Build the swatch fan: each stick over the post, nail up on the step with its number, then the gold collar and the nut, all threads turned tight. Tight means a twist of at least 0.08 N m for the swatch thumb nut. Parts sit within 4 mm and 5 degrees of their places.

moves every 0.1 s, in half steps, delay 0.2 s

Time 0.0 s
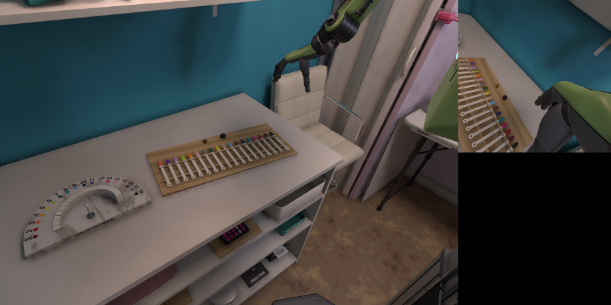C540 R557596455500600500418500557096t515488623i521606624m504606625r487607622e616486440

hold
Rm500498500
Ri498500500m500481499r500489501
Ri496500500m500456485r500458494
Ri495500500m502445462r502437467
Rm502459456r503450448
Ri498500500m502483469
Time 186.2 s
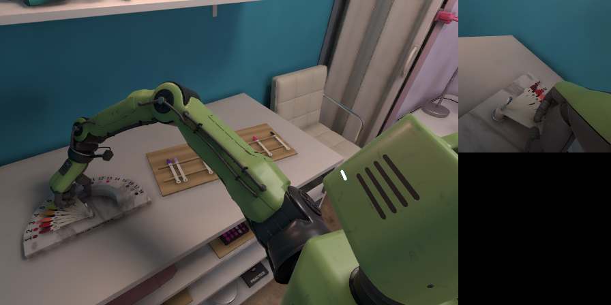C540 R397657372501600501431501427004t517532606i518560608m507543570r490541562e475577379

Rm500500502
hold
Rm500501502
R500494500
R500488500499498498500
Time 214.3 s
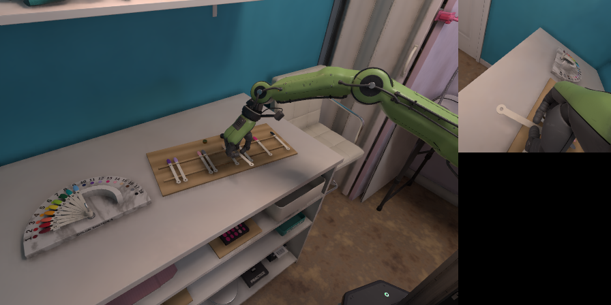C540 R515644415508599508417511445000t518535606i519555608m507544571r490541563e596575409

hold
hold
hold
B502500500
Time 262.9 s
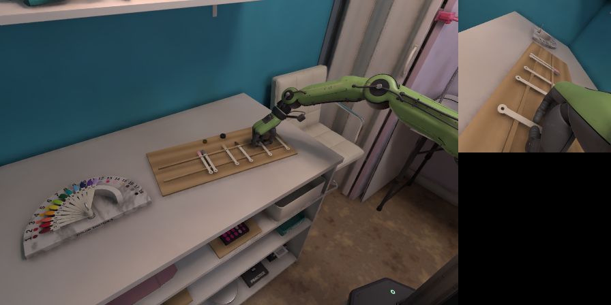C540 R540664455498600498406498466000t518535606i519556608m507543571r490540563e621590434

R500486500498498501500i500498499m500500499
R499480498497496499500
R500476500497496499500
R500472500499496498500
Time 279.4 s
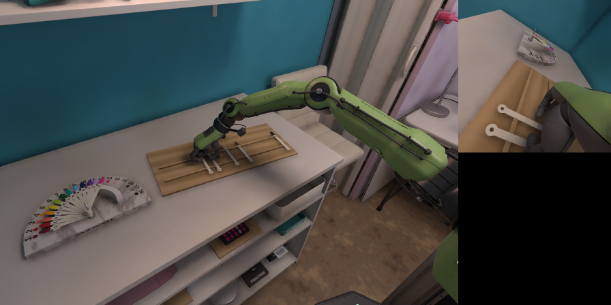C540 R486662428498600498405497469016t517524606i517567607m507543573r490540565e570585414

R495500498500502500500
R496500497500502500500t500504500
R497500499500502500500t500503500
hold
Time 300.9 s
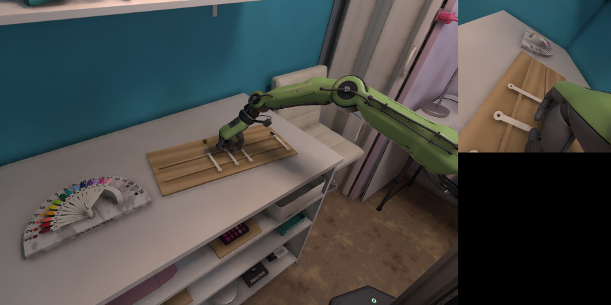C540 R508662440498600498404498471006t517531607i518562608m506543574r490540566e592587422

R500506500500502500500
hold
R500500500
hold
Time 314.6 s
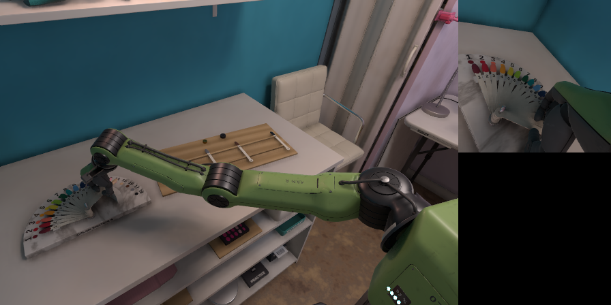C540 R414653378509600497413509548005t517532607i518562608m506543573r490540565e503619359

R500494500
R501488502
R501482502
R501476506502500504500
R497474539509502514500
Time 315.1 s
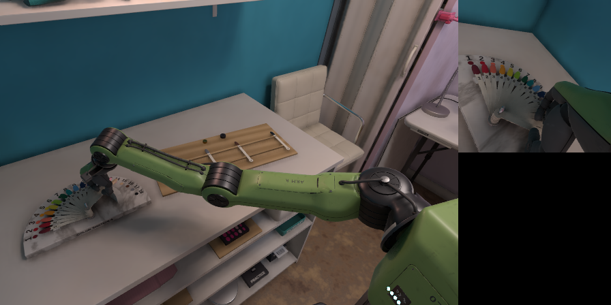C540 R414652379509600497412509547006t517532607i518562608m506543574r490540566e503618359

R494476576518506523500
R497478595522508527500
R500476591523508529500
R505478584524508531500
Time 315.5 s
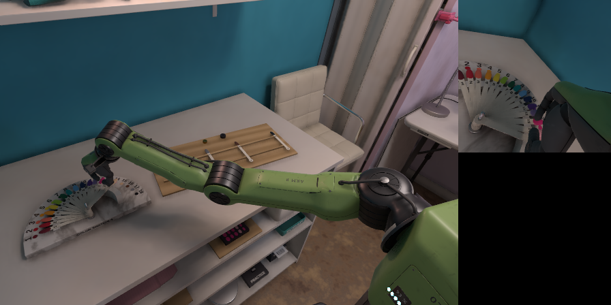C540 R413646390497600505414495550006t517532607i518562608m506543574r490540566e506623366

R510482580526506530500
R516486574525506528500
R519490571523504529500
R525496566524500531500
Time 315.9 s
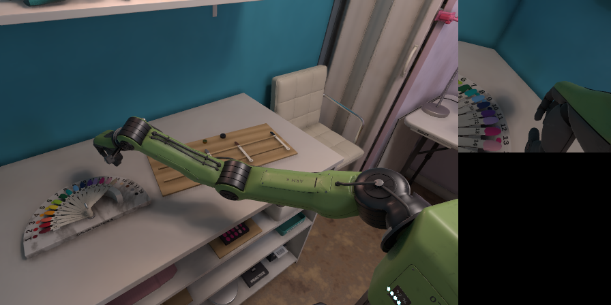C540 R413642408476594523420468551006t517532607i518562608m506543574r490540566e514632377

R530500561524496531500
R534504552523490529500
R538508546522484527500
R542516535518476523500
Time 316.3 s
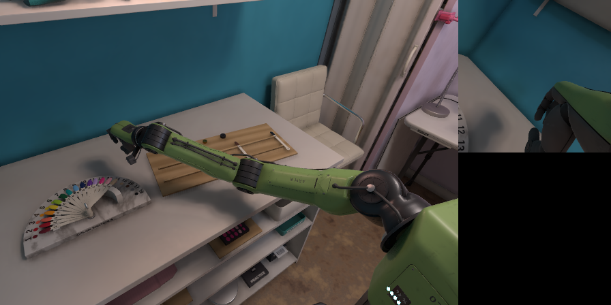C540 R417641421459584536429446545006t517532607i518562608m506543574r490540566e524638387

R543522526513470514500
R543528515509466505500
R537530509503464496500
R536530505499464489500
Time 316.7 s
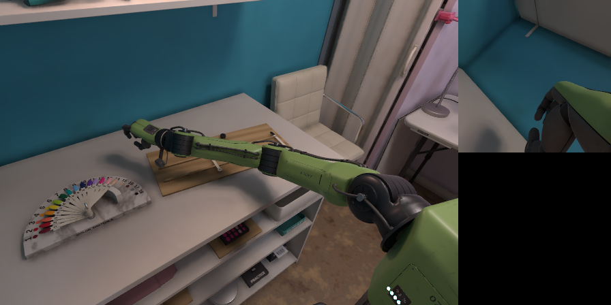C540 R425643430438569537433429522006t517532607i518562608m506543574r490540566e547631409

R533528504496466482500
R529524501496468478500
R525520501494470474500
R521516499495474471500
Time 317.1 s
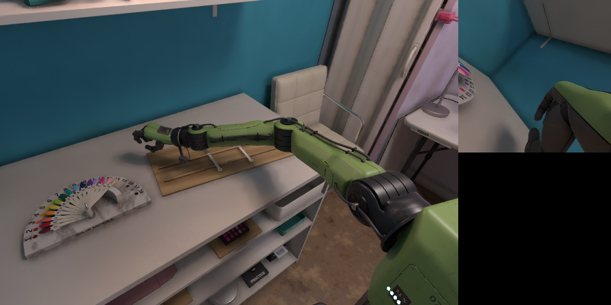C540 R432650431437575520424435504006t517532607i518562608m506543574r490540566e553612416

R520512495494476470500
R519510493496478469500
R518508491495480467500
R517504490495480467500
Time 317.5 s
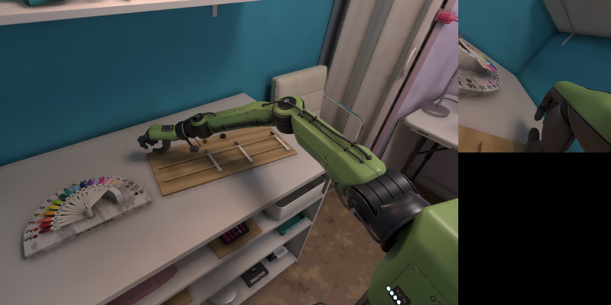C540 R437654429452587506413452490006t517532607i518562608m506543574r490540566e547597414

R517502485497482466500
R518500482497482466500
R519500480497482466500
R520498477497484466500
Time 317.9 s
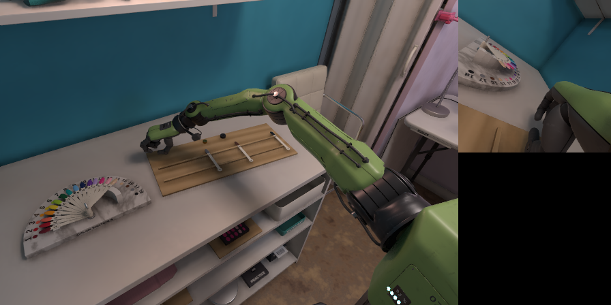C540 R442655427474597499406474478006t517532607i518562608m506543574r490540566e538589408

R520498477497486466500
R515498484499492479500
hold
hold
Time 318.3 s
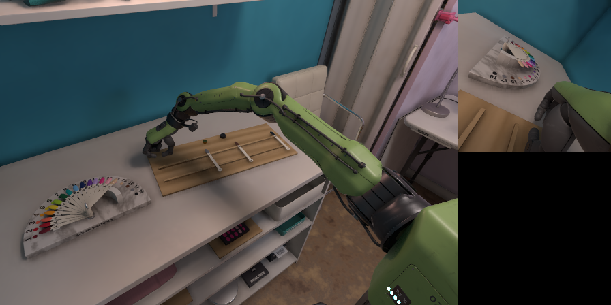C540 R447655422498600496405497468006t517532607i518562608m506543574r490540566e530587402

R500498500500500500500
B499500500
B494500500
R503500501 B484500500
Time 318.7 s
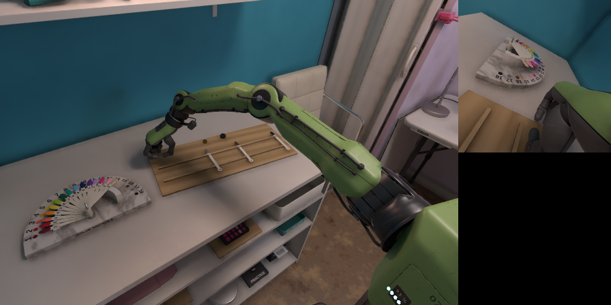C540 R448655422499600495406498467006t517532607i518562608m506543574r490540566e530586402

B472500500
B461500500
R504496500 B451500501
B444500501
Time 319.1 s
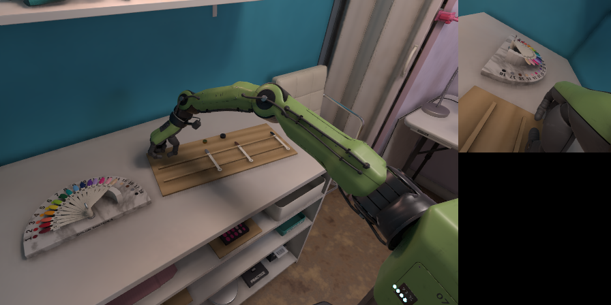C540 R455655424500600495406498467006t517532607i518562608m506543574r490540566e540587405

B438500501
B434500501
B432500501
B434500501
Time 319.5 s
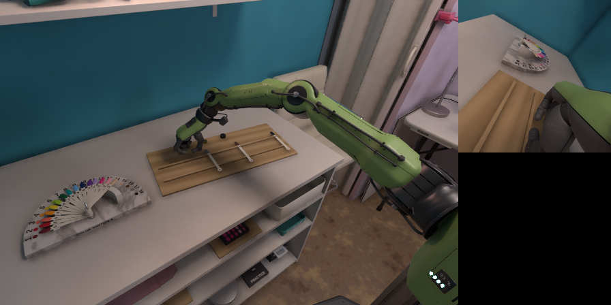C540 R475655430499600495406498467006t517532607i518562608m506543574r490540566e558587411

B437500501
B441500501
B447500501
B456500501
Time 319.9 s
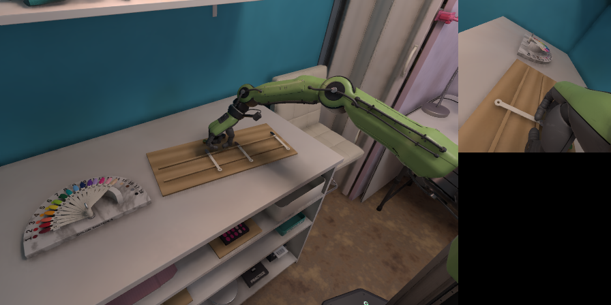C540 R502655439499600495406498467006t517532607i518562608m506543574r490540566e584587419

B467500501
B479500501
B490500500
hold
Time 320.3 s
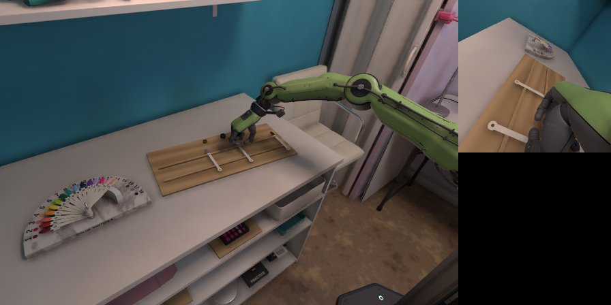C540 R521655445499600495406497466006t517532607i518562608m506543574r490540566e604587426

hold
hold
hold
R498520501504504503500
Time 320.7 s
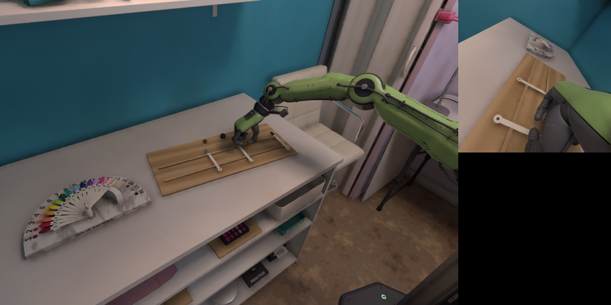C540 R522655445499600495406498466006t517532607i518562608m506543574r490540566e605587426

R494538501508508503500
R496540500505510502500
R497526499503508501500
R500518500
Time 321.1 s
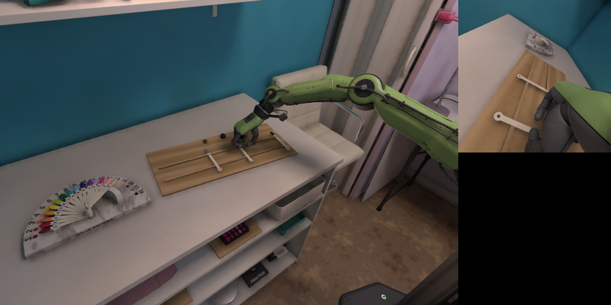C540 R521659445498600498405498469006t517532607i518562608m506543574r490540566e605587426

R500512500503504501500
hold
hold
hold
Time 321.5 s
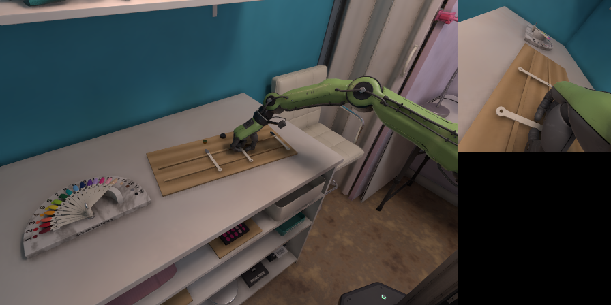C540 R521664446497600500404497474006t517532607i518562608m506543574r490540566e605588426

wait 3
R499498498
R498498496
hold
hold
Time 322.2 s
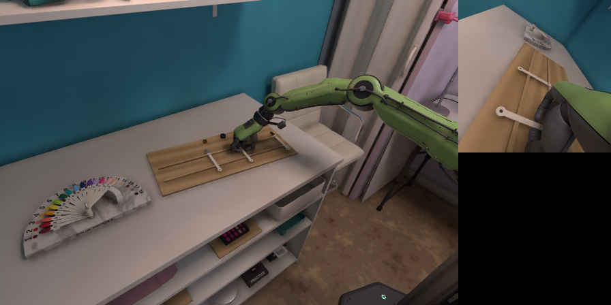C540 R521664445497600500404497474006t517532607i518562608m506543574r490540566e605588426

hold
Rt501505499i501495500
hold
Ri500495500
Rt500502500i500495500
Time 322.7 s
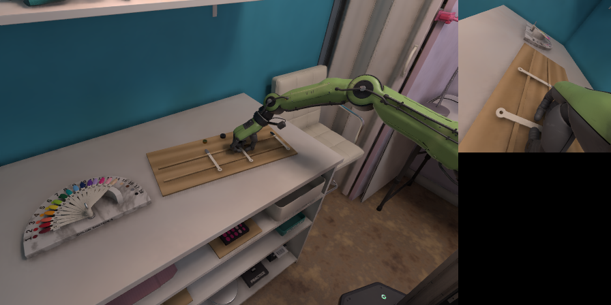C540 R521664445497600500404497474002t517534606i519560608m506543574r490540566e605588426

Rt500498500i500499500
Ri500499499m500500499r500500499
Rm500500498r500500498
Rt500501499i500498499m500500497r500500497
hold
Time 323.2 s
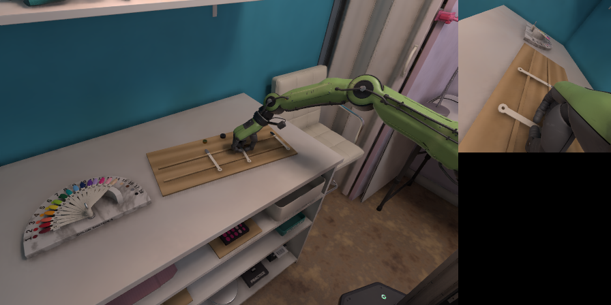C540 R521664445497600500404497474000t518535606i519556608m506543573r490540565e605588426

Rt500502500i500498500m500500502r500500502
R500498500i500499500m500500502r500500502
R500494500500498500500m500500501r500501500
R498488501i500498499m500500498
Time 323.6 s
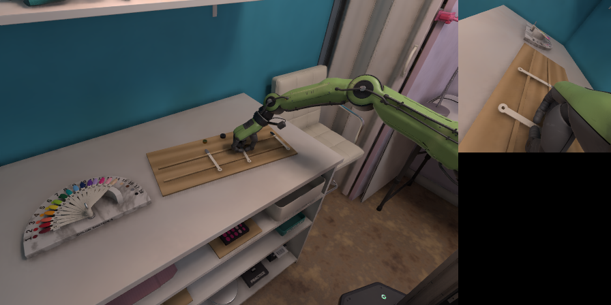C540 R521664445497600500404497474000t518535606i519556608m507543573r490540565e605588426

R497480499497496499500r500500498
R499474498497494499500
R500470500497494499500
R502476499497496499500
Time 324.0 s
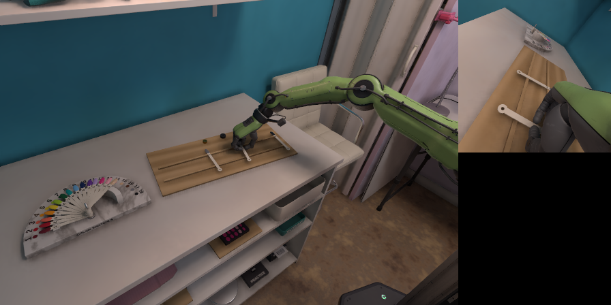C540 R521660445498600499404497471000t518535607i519556608m507543571r490541563e605587426

R500488500497498499500
hold
R500500500
hold
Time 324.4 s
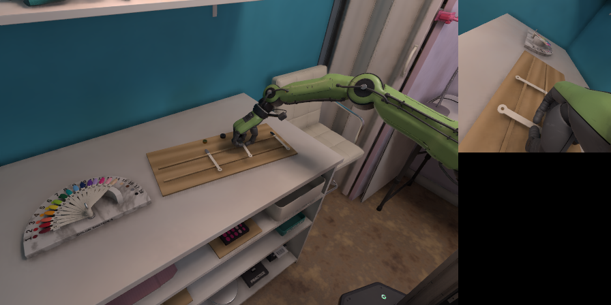C540 R521657445498600497405498469000t518535607i519556608m507543571r490540563e604586425

R495498504502502508500
R485496514501508521500
R480496518502514532500
R480494518501516535500
R480494514503516534500
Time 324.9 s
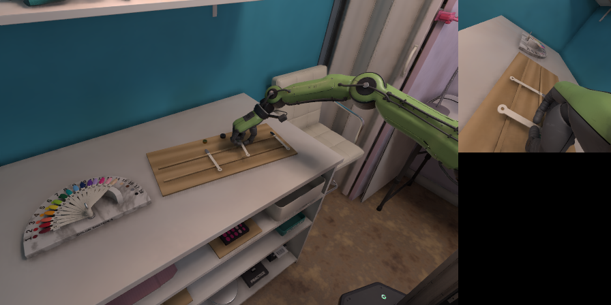C540 R518656447485599499405485474000t518535607i519556608m507543571r490540563e609587429

R481492511503516534500
R484492508503518534500
R485492505503520534500
R485490501505522533500
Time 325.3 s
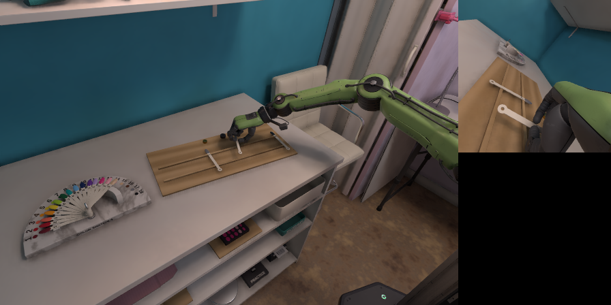C540 R513654450461592504409462486000t518535607i519556608m507543571r490540563e618593436

R484490499504524531500
R483486497503526530500
R482482495504528527500
R480476494503530525500
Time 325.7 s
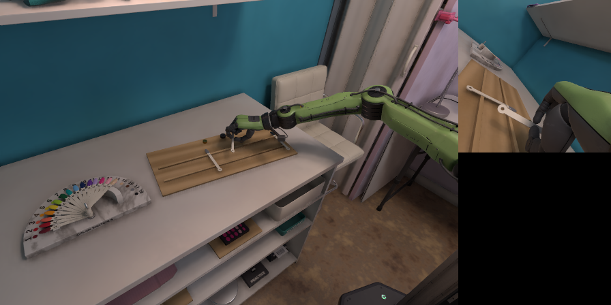C540 R508652451443581514418442500000t518535607i519556608m507543571r490540563e626606440

R476472492503532521500
R471470490501534515500
R464466486499536507500
R458464482495538498500
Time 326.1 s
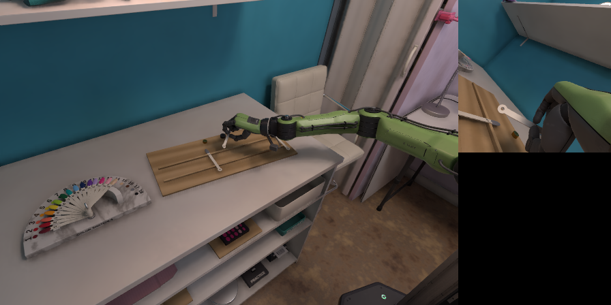C540 R504646450436571530430430517000t518535607i519556608m507543571r490540563e625626436

R457460474489534490500
R459462466484526481500
R467468458482518476500
R470478448478510473500
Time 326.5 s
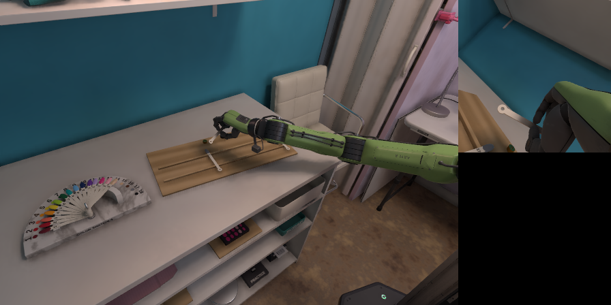C540 R495639444450578538432437538000t518535607i519556608m507543571r490540563e607640419

R474488441477504471500
R479496433476500469500
R482504426474498470500
R486510420475494472500
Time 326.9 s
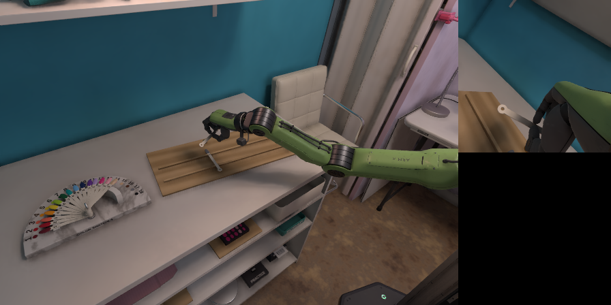C540 R490637431470592526423461550000t518535607i519556608m507543571r490540563e591634402

R489516417477492471500
R493520412477492471500
R497522406477492471500
R501516424482492477500
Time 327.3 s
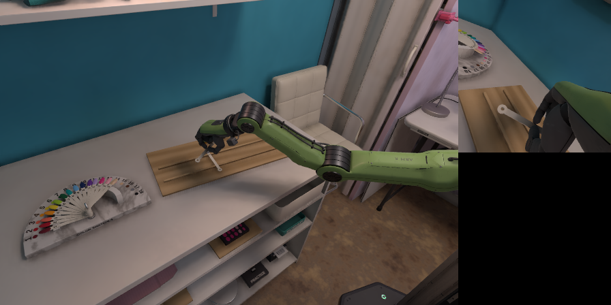C540 R489641413490599508415487551000t518535607i519556608m507543571r490540563e582626390

R501506462492496488500
hold
hold
hold
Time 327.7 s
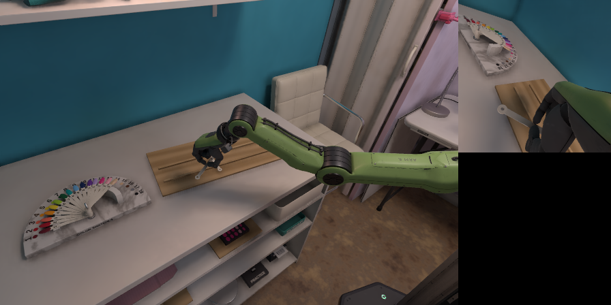C540 R490643402501600501412500548000t518535607i519556608m507543571r490540563e579623384

hold
B501500500
R500500500 B506500500
B517500500
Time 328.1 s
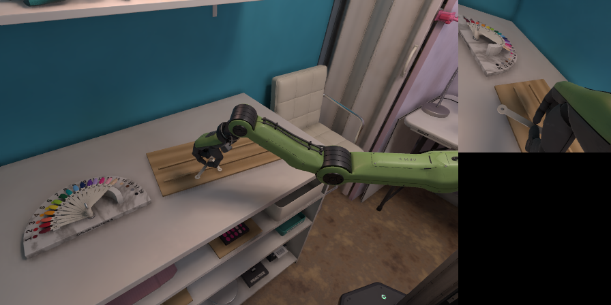C540 R490643403501600501412500548000t518535607i519556608m507543571r490540563e579623384

B530500500
B542500499
B551500499
B558500498
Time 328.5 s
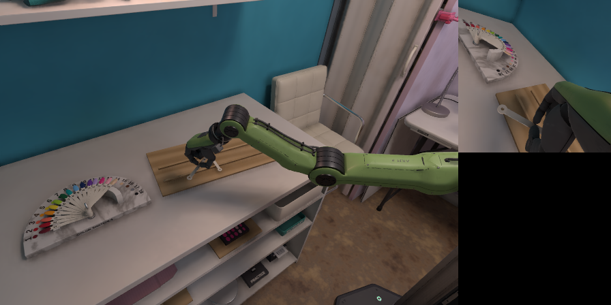C540 R479643399500600501412500548000t518535607i519556608m507543571r490540563e568623381

B563500498
B566500498
B566500499
B563500499
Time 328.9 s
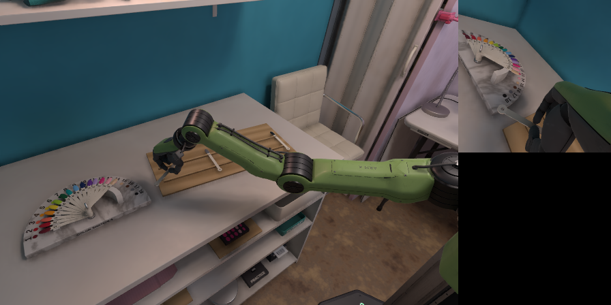C540 R454643392500600501413500548000t518535607i519556608m507543571r490540563e543623373

B558500499
B551500499
B542500499
B531500499
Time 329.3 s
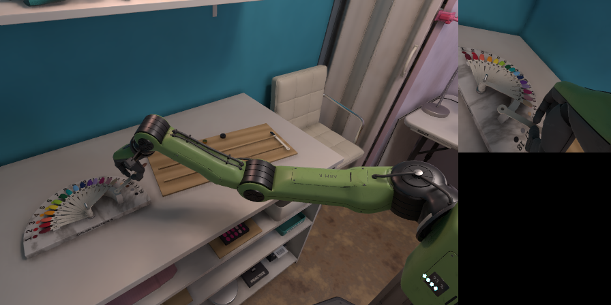C540 R430643385501600501413500549000t518535607i519556608m507543571r490540563e520623366

B518500499
hold
hold
hold
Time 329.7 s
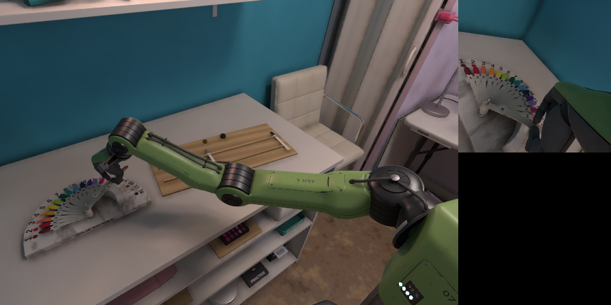C540 R422643382501600501413500549000t518535607i519556608m507543571r490540563e511623363

hold
hold
hold
hold
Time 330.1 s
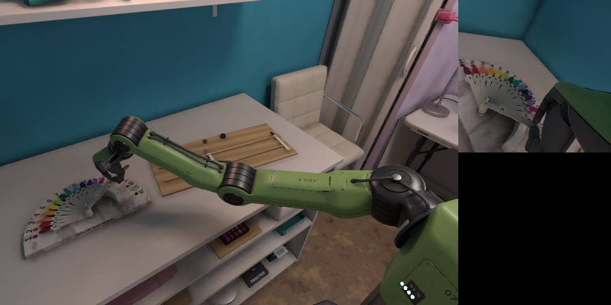C540 R423643383501600501413500549000t518535607i519556608m507543571r490540563e512623363

hold
hold
R481504493500492500500
R466508485499482498500
R461508479499478498500
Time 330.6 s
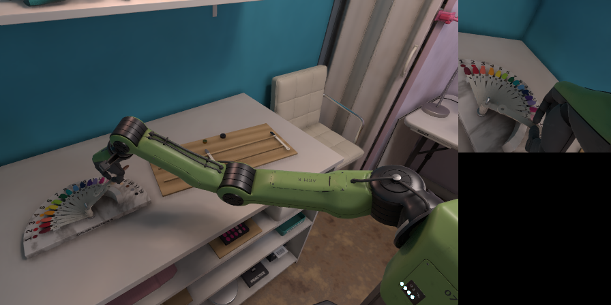C540 R422643382501600501413500548000t518535607i519556608m507543571r490540563e511621363

R466508476500478500500
R480508485501486502500
R488508494
R496506500500498500500
